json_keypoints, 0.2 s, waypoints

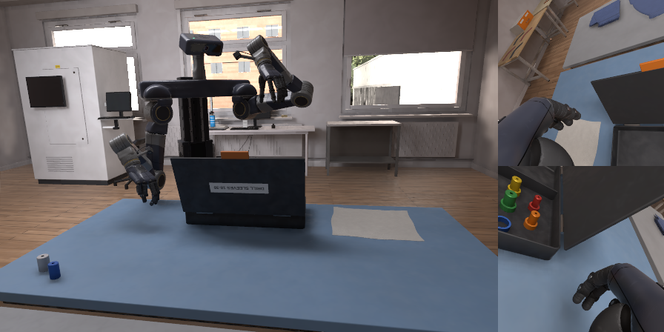R 362 -317 93, 1 1 -100, 88 48 1, 37, tips 15 21 125, 24 73 125, 6 73 126, -10 40 66, -21 39 60. L 466 136 444, 0 0 -100, -100 0 0, 96, tips 15 12 123, 21 -106 124, 4 -106 125, -13 -107 122, -28 -104 102. Base. Camera 1601 -458 470, -89 40 -21, 41 91 -3
{"right": {"points": [361.0, -317.6, 213.3, 336.7, -330.7, 93.1, 386.5, -303.3, 93.5], "thumb": [14.7, 21.1, 124.7], "index": [23.5, 72.8, 125.4], "middle": [6.0, 73.0, 125.8], "ring": [-9.8, 40.2, 65.8], "little": [-21.0, 38.9, 59.6]}, "left": {"points": [466.4, 135.7, 563.8, 408.1, 135.6, 444.0, 524.1, 135.7, 443.7], "thumb": [15.0, 12.0, 123.1], "index": [21.1, -105.7, 124.2], "middle": [4.0, -106.2, 125.3], "ring": [-12.6, -106.9, 121.5], "little": [-28.2, -104.4, 102.2]}, "base": [0.0, 0.0, 0.000]}

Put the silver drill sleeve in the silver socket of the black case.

{"right": {"points": [385.2, -362.4, 213.2, 358.9, -372.1, 93.1, 412.1, -352.4, 93.3], "thumb": [14.8, 21.1, 124.7], "index": [23.5, 72.8, 125.3], "middle": [6.0, 73.1, 125.7], "ring": [-9.8, 40.4, 65.5], "little": [-20.7, 38.8, 59.7]}, "left": {"points": [466.4, 135.1, 563.8, 408.2, 135.2, 443.9, 524.2, 135.3, 443.7]}, "base": [0.0, -0.1, 0.000]}
